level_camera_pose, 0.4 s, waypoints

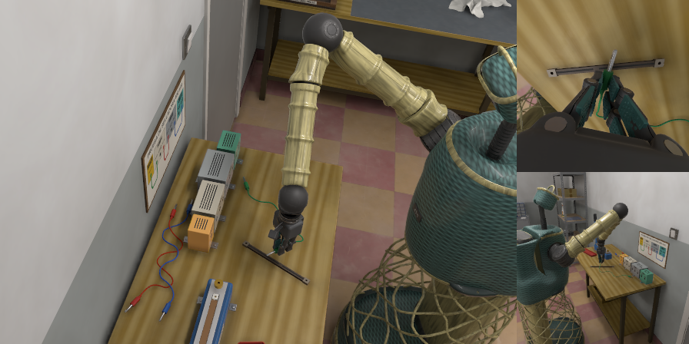R 199 1436 1066, -1 100 1, -55 -1 84, 13. Camera 1518, 6 72 69, 100 -8 0
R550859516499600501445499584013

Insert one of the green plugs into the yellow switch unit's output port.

R536861521500600500491500600000
